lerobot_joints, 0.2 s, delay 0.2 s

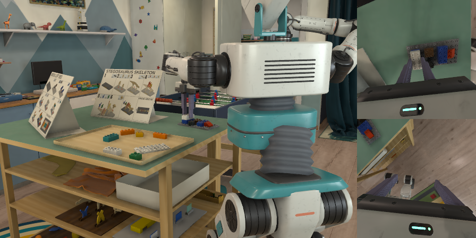R joints 127 52 -99 114 -61 99 -116, 368 -218 233, 1 0 -100, -2 -100 0, 128. L joints 92 10 -99 39 -82 86 -25, 631 149 49, 0 0 -100, -80 -60 -1, 30. Torso joints 249. Base. Camera -982 537 394, 96 -20 -22, -21 -98 -2
{"right_j1.pos": 126.7, "right_j2.pos": 51.9, "right_j3.pos": -99.1, "right_j4.pos": 114.1, "right_j5.pos": -61.4, "right_j6.pos": 98.9, "right_j7.pos": -116.0, "right_grip.pos": 100, "left_j1.pos": 92.3, "left_j2.pos": 9.7, "left_j3.pos": -99.2, "left_j4.pos": 38.6, "left_j5.pos": -81.9, "left_j6.pos": 86.3, "left_j7.pos": -24.8, "left_grip.pos": 24, "t1.pos": 248.9, "forward.pos": 0.0, "left.pos": 0.0, "turn_left.pos": 0.0}

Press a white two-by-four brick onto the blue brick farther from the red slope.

{"right_j1.pos": 126.4, "right_j2.pos": 51.5, "right_j3.pos": -99.2, "right_j4.pos": 113.4, "right_j5.pos": -61.5, "right_j6.pos": 98.9, "right_j7.pos": -116.4, "right_grip.pos": 100, "left_j1.pos": 90.0, "left_j2.pos": 8.5, "left_j3.pos": -99.6, "left_j4.pos": 36.2, "left_j5.pos": -82.3, "left_j6.pos": 84.7, "left_j7.pos": -26.0, "left_grip.pos": 15, "t1.pos": 247.8, "forward.pos": 0.2, "left.pos": 0.0, "turn_left.pos": 0.0}
